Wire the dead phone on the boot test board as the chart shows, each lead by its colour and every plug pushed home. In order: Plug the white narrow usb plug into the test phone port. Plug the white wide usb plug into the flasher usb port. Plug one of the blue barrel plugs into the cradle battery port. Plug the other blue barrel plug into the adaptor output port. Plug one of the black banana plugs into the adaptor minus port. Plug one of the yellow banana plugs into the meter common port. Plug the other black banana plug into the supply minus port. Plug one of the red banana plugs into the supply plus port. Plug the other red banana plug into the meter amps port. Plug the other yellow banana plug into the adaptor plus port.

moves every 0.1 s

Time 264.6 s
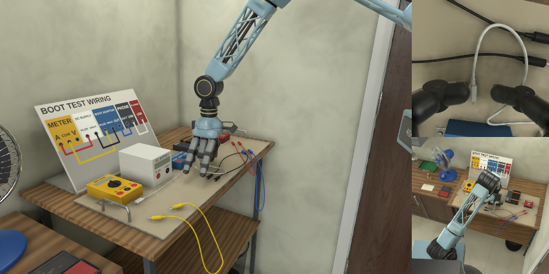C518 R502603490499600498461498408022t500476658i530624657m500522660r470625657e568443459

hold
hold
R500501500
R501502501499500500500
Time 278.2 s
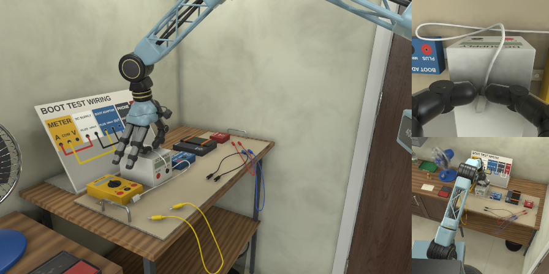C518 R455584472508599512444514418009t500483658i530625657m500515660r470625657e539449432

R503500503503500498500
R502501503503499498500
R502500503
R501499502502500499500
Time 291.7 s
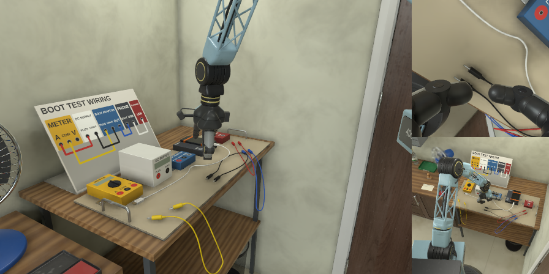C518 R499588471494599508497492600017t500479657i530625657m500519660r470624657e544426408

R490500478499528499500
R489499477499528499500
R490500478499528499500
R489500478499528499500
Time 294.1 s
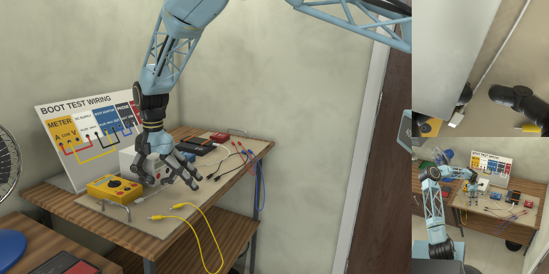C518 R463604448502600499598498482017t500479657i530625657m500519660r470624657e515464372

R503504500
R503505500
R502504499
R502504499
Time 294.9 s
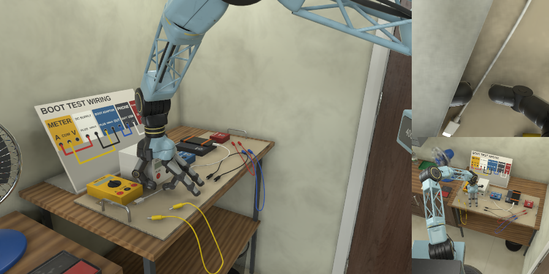C518 R464608448502600499598498482017t500479657i530625657m500519660r470624657e515466373

R500505500
R500505500
R500504500
R500503500
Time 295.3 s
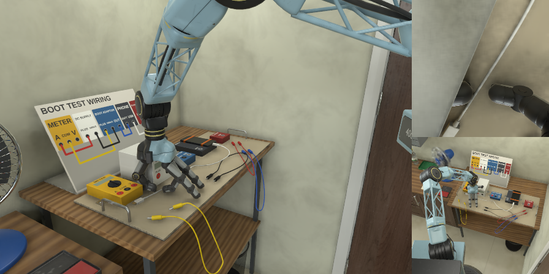C518 R464610448502600499598498482017t500479657i530625657m500519660r470624657e514467374

R500503500
R500503500
R500500500m500499500
Rt500499501
hold
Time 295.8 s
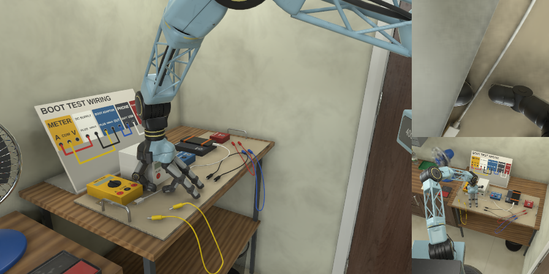C518 R464610448502600500598498482016t500479657i530625657m500519660r470624657e514468374

hold
hold
Rt500499501
R501500500
hold
R500501500
R500501500
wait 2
Rt500502500m500497500
Rt500505500m500495500
hold
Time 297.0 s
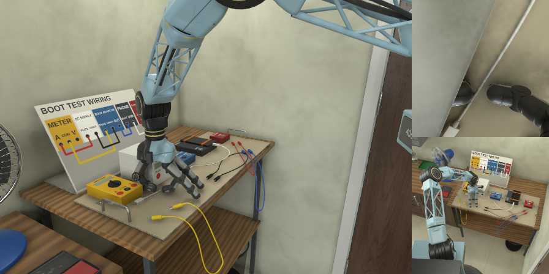C518 R464610448501600500598498482013t500480658i530625657m500517660r470624657e514467374

Rm500495500
Rt500504500m500495500
Rm500495500
Rt500504500m500495500
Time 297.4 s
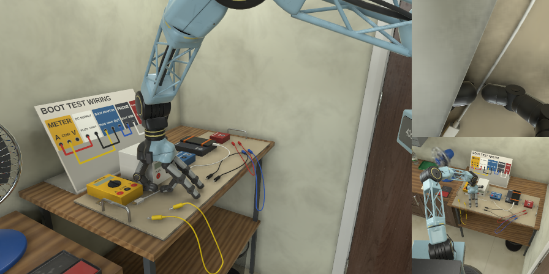C518 R464610448502600500598498482003t500484658i530625657m500511660r470624657e514467374

Rt500504500m500496500
Rt500504500
Rt500504500m500496500
Rt500504500m500495500
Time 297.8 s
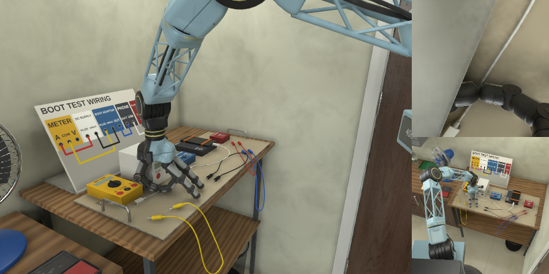C518 R464610448502600500598498482000t500487658i530625657m500508660r470624657e514467374

Rt500505500
Rm500499499
Rt500501499m500498498
Rt500503498i500497503m500494497r500497503
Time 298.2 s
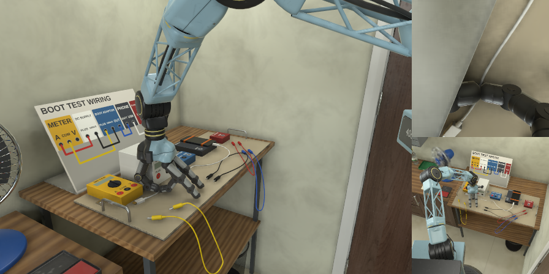C518 R464610448502600500598498482000t500489658i530625657m500508661r470624657e514467374

Rt500503497i500493506m500492496r500494505
Rt500503498i500493506r500493506
Ri500492506r500492506
Ri500492506r500492506
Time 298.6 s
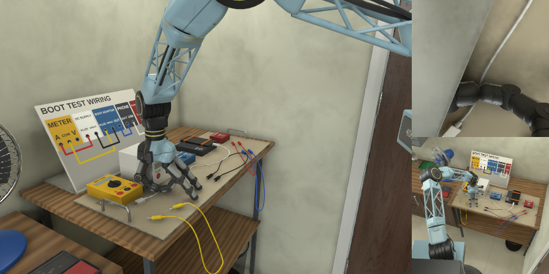C518 R464610448502600500598498482000t500488658i530617664m500507661r470617663e514467374

R502500499i500492506r500492506
R507498496i500492505r500492505
R512495493500501501500i500492505r500492505
R519494491500504501500i500493504r500492505
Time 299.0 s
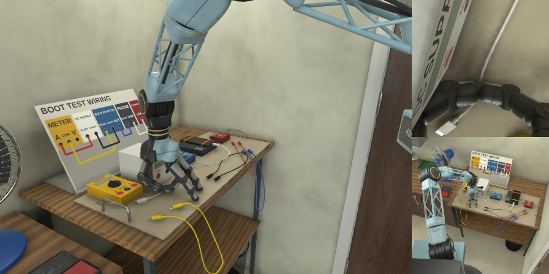C518 R468609446502600499598498482000t500488658i530608669m500507661r470608669e515465372

R523494492500506501500i500492504r500493504
R526496498500507501500i500493504r500493504
R526497504500507500500
R525499510
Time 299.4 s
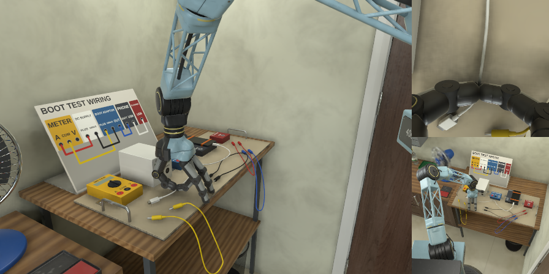C518 R479607446501600500596499472000t500488658i530601673m500507661r470601673e518458371

R521500514
R519502515500498500500
R517503514500496499500
R513502512500494499500
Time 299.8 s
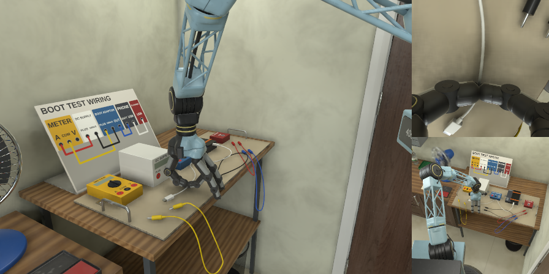C518 R487608452502600500597498476000t500488658i530601674m500507661r470601673e519455377

R511503510500494500500e500500510
R509502508500495500500
R506502506500496500500
Rt500503498i500501500m500495497r500501500
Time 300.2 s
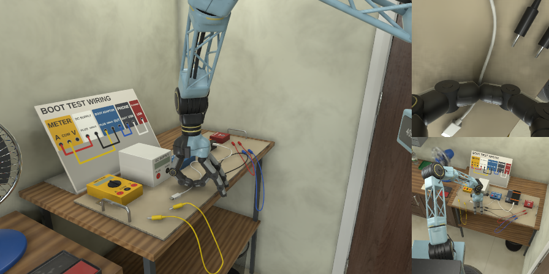C518 R490609455502600500598498483000t500488658i530601673m500507661r470600673e519455380

Ri500502499m500494497r500503499
hold
hold
Ri500501499r500501499
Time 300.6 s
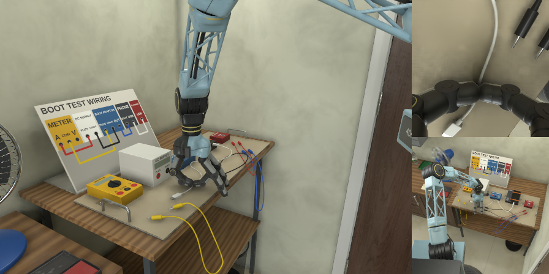C518 R490609455501600500598498483000t500488658i530603672m500507661r470604672e519455380

hold
Ri500501499
hold
Rt500501498i500504498m500497497r500504498
Rt500495500i500512493m500506499r500512492
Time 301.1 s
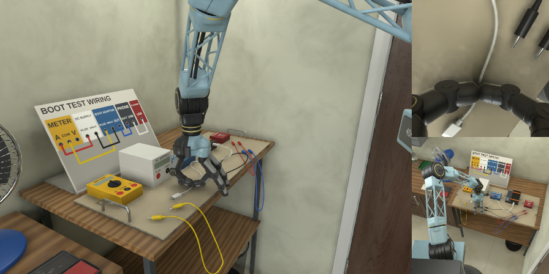C518 R490609455501600500598499483000t500488658i530605671m500506661r470605671e519455380

Rt500489499i500518487m500514499r500516489
Rt500487502i500515488m500516500r500515488
Rt500491500i500510491r500511491
Rr500506495
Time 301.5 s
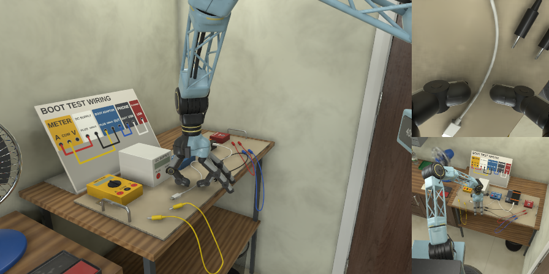C518 R490609455501600500598499483020t500477659i530622659m500521660r470622659e519455380

Rm500502500
Ri500501500
hold
hold
hold
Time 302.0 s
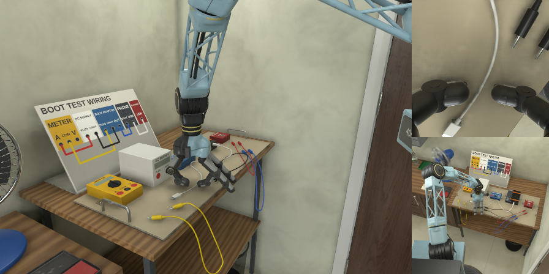C518 R490609455501600500598499483024t500475658i530625657m500523660r470625657e519455380

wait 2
R500499500
R498494498498504500500
R496488494495509501500
R493487490492513502500
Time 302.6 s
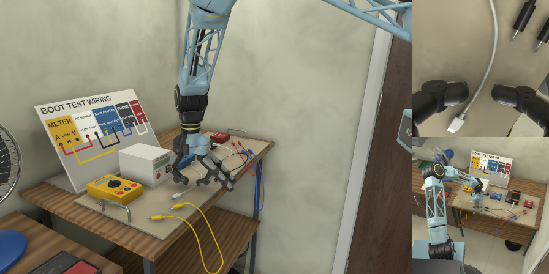C518 R489606454501600496597498476024t500475658i530625657m500523660r470625657e520454381

R491491487490516502500
R489496485488517503500
R490499485488518504500
R491499487489518504500
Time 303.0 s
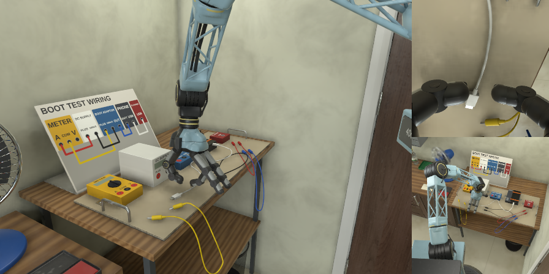C518 R484604447493598481588497452024t500475658i530625657m500523660r470625657e521451386

R491500487490516504500
R493501489492513505500
R494502490493511505500e503498509
R496502493495510504500
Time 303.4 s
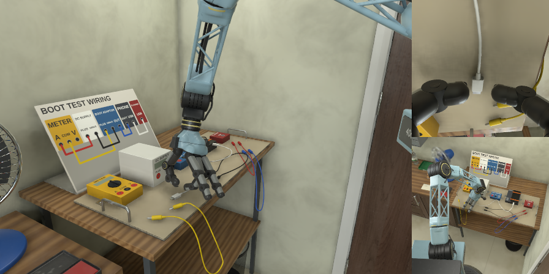C518 R481604442484595473577495437024t500475658i530625657m500523660r470625657e523450391

R496503493496508503500
R498502496497505502500
hold
hold
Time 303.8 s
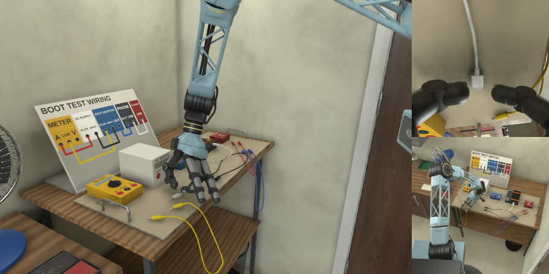C518 R479604440477593470571494429024t500475658i530625657m500523660r470625657e523450393

hold
R499505501500496500500
R498510501500493500500
R498512501500495500500
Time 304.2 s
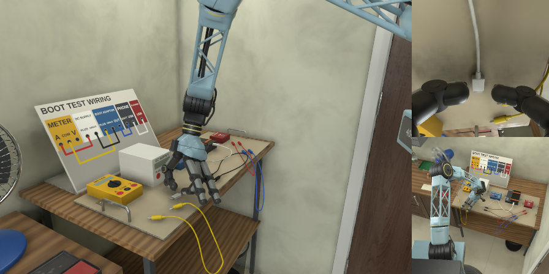C518 R479607440479593468574494433024t500475658i530625657m500523660r470625657e522452394

R499510501500498500500
R500508500
R500505500
hold
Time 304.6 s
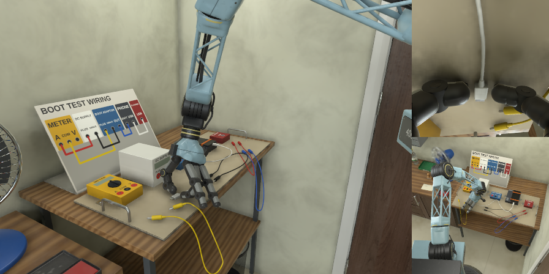C518 R479609440479593468575495435023t500476656i530625657m500523660r470625657e521454395

R501504499
Rt500499502
hold
Rt500500502m500498500
Rt500503502m500495500
hold
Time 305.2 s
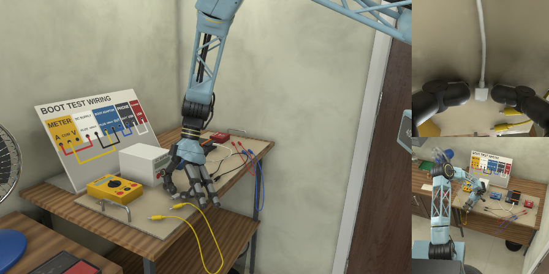C518 R478609441479593469575495435021t500477656i530625657m500521660r470625657e521454395

Rm500495500
Rt500503501m500495500
Rt500503501m500495500
Rm500495500
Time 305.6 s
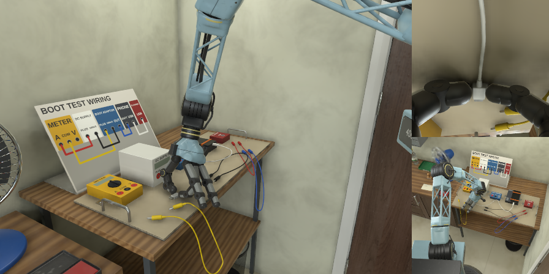C518 R478609441479593469575495435014t500478657i530625657m500515660r470625657e522454395

Rt500504501m500495500
Rm500499500
Rt500502499m500496497r500499501
Ri500498502m500495497r500496503
Rt500503499i500497503m500494497r500495505
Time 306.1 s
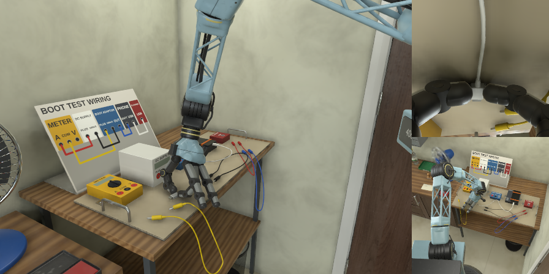C518 R478609441479593469575495435010t500479657i530624657m500513660r470623658e521454395

Rm500495498r500494505
Ri500497502
R502503499r500499501
R502499498i500498501
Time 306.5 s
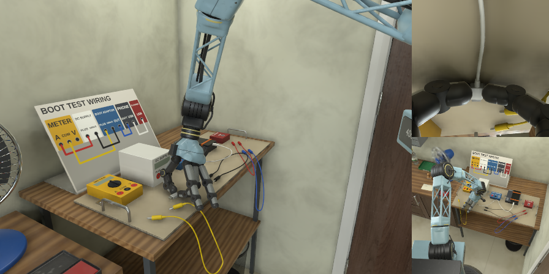C518 R478609441479593469575495435010t500479657i530620661m500512660r470614666e521454395

R502494498i500497503
R501494499
Rt500504499i500496503m500495498
Rt500505498i500499501m500494497r500498502
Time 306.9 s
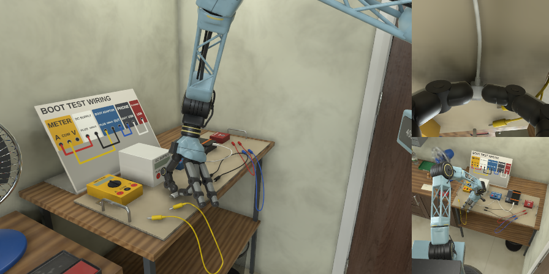C518 R479608440479593468575494435009t500480658i530617664m500512660r470620661e522453395

Ri500498501m500493497r500496503
R500499500t500506497i500495503m500492496r500495504
R500494500m500491496r500495504
R500489500t500507497i500492505m500490495r500494504
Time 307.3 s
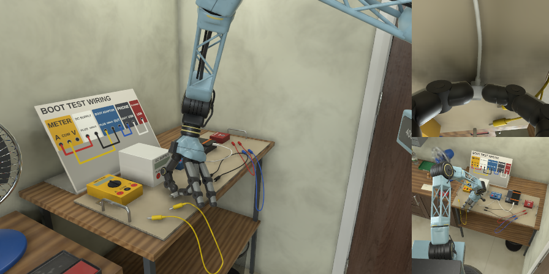C518 R479607440480593468575494435008t500480658i530612667m500512660r470615665e522452394

R500485500i500492505m500489495
R500484500t500508496i500492505m500488494r500496503
R500490500i500492505r500493504
Ri500492504
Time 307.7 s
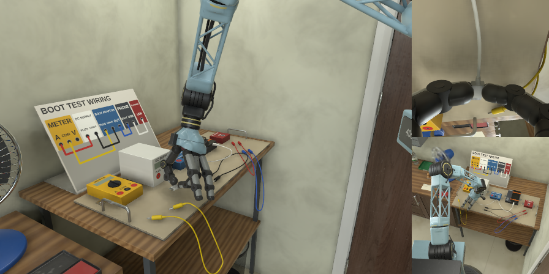C518 R479601440479593468575494435008t500480658i530603672m500512661r470609669e524448393

Rr500497502
Ri500496502r500495502
R501497501500499500500i500496502
R507489508503494498500r500497502e501496492
